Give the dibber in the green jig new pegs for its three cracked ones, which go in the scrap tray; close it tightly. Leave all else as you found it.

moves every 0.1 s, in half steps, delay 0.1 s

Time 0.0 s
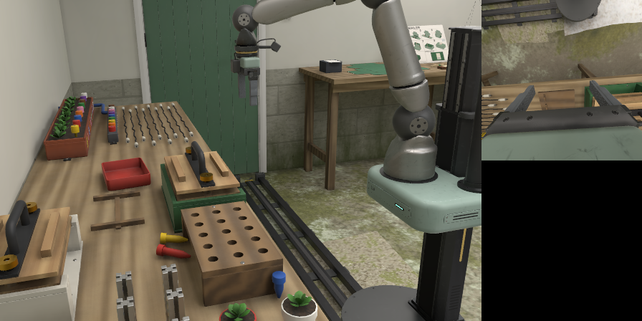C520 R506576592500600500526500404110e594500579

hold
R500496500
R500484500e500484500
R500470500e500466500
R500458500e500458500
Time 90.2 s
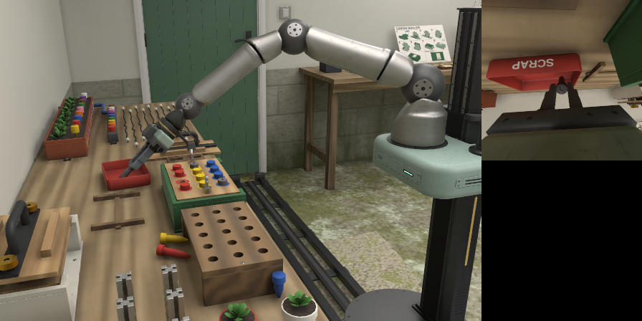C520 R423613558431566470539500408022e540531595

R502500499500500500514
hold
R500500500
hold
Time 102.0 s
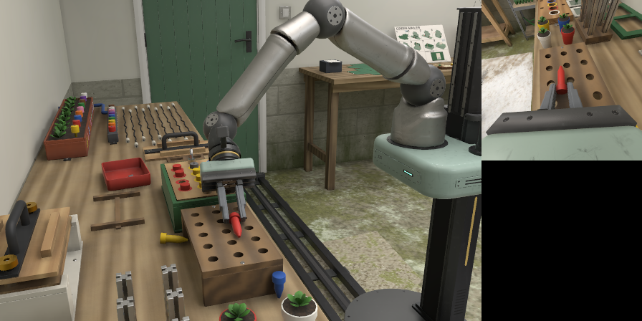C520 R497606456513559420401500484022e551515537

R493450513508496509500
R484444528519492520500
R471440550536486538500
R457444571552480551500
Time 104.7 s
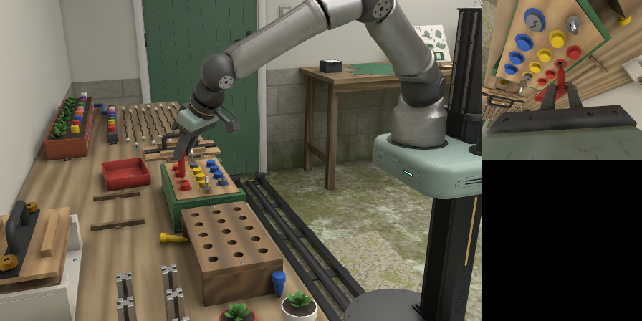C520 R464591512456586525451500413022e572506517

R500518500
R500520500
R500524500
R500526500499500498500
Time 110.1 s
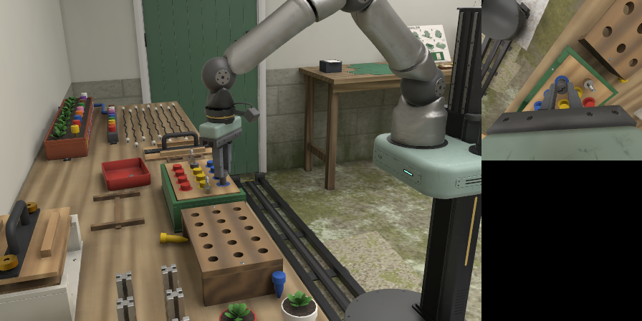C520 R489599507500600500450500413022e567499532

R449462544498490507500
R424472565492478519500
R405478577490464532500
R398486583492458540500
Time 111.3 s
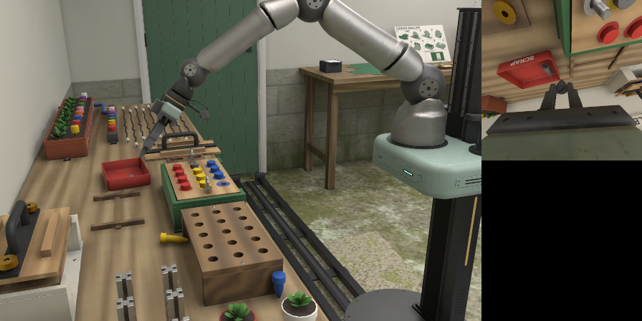C520 R434597552441576475528490404022e547510577

R428564564504488520500
R453562541
R476556522
R491542505501500502500
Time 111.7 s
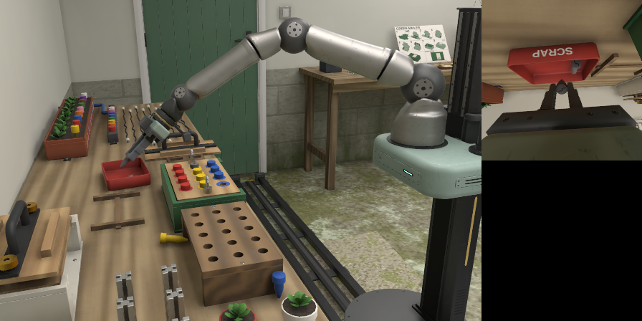C520 R418610566431566471539500408022e539531594

R497534500
R500518500
hold
hold
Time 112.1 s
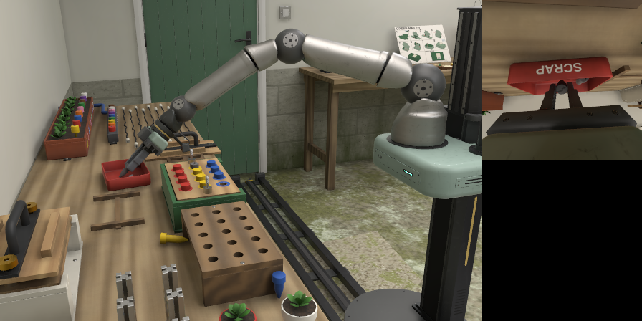C520 R417617567431566471539500408022e538537594

R502500499500500500514
hold
R500500500
hold
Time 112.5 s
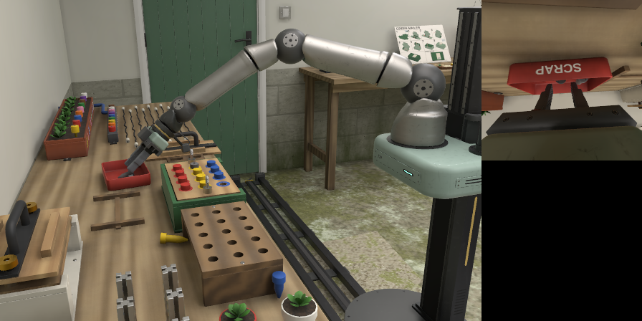C520 R417617567431566471539500408036e538537594

hold
hold
R506488501
R513472500
R521460485
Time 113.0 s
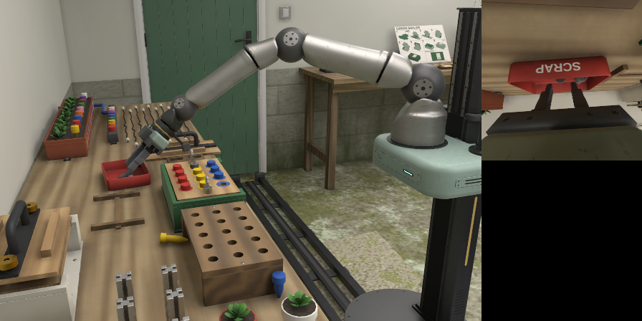C520 R419614567431566471539500408036e539534595

R530458460499500498500
R543452432497502497500
R557448412495506494500
R564452401490512485500
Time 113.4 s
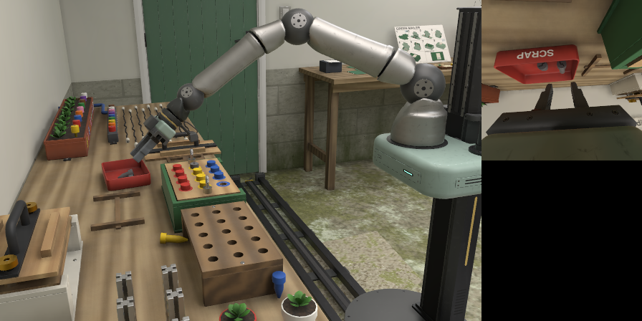C520 R428604553432567471537497407036e544518588

R566462400485520476500
R566468397480528470500
R569472398479534465500
R570476396479538465500
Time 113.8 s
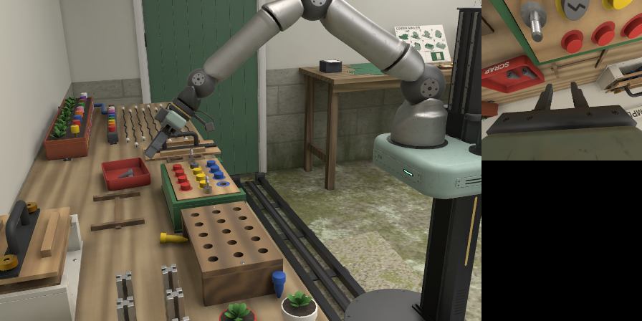C520 R443597531442577474515478404036e552503563

R571478394482538465500
R571482394483538467500
R571486394485538469500
R571492394486540467500
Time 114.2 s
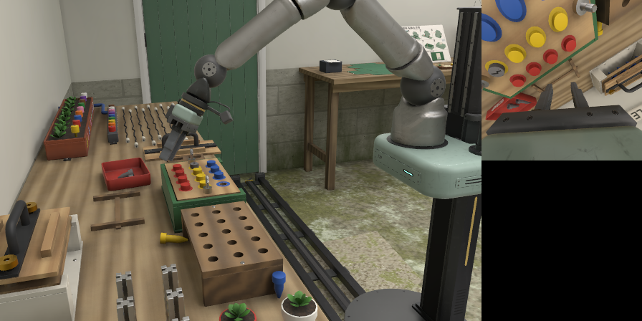C520 R459592507455586478480466408036e563499538

R571494394489540468500
R571498394490542469500
R572498395492542471500
R571504394494542471500
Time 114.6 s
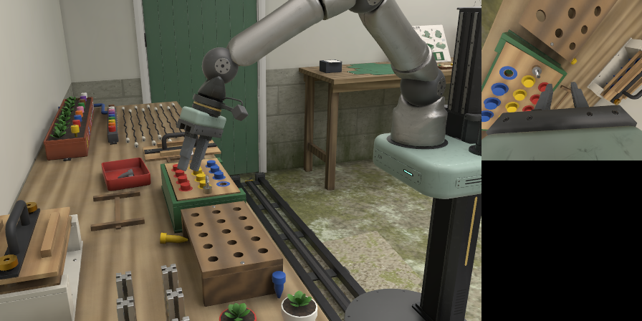C520 R475591484470594483445468423036e572502521

R572506392496544470500
R572510395496546470500
R572512395499546473500
R571514394501542476500
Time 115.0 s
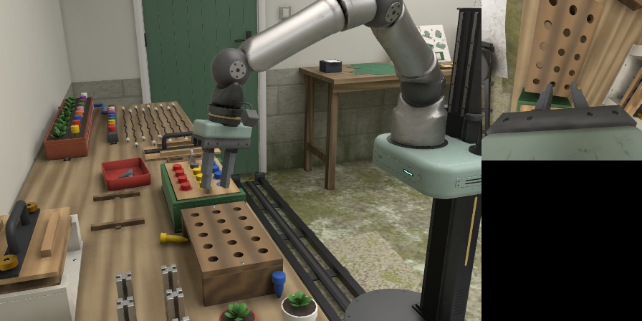C520 R491593460487598488417482448036e576511508

R571518394501536479500
R568524396500528484500
R566528397501518489500
R563530400501508494500
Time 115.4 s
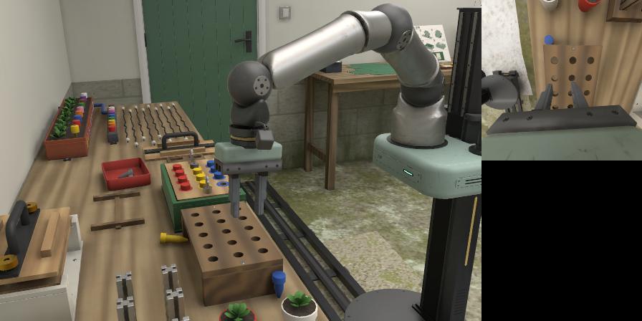C520 R505597440496600491406493466036e577521500

R555532412
R542528435
R524520460
R509510482
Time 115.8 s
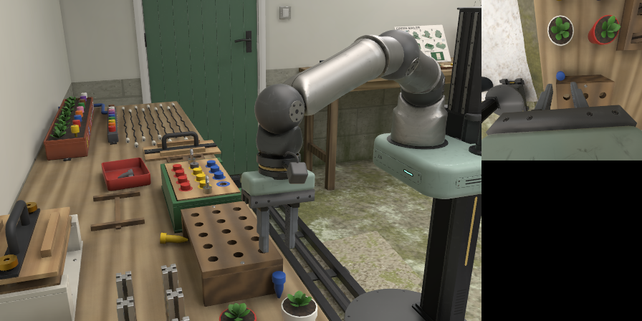C520 R516604422497600491405495468036e579535492

hold
R500500500
hold
hold
hold
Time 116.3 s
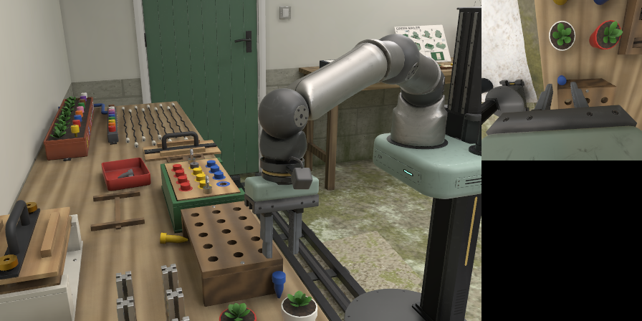C520 R516604421498600491406495468036e580535492

hold
R499512498
R499526498
R500534497
R500536497
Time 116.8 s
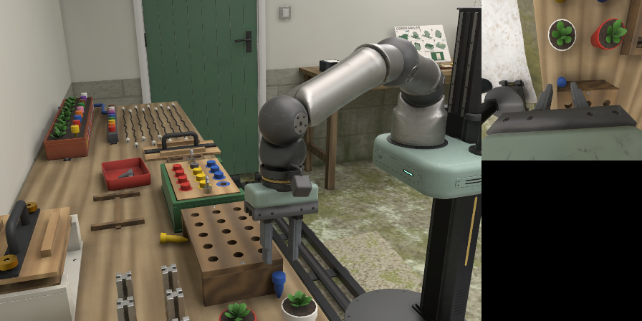C520 R516608421498600491405495468036e579536491

R500534497
R497528497
R499522498e502518493
R499518498
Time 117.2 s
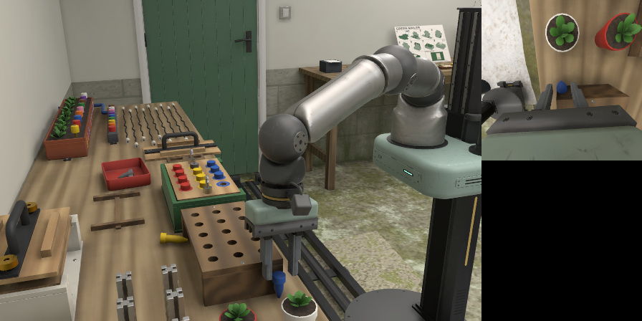C520 R516616420498600491405495468036e579541490

R502508499
R500502500500500500483
hold
hold
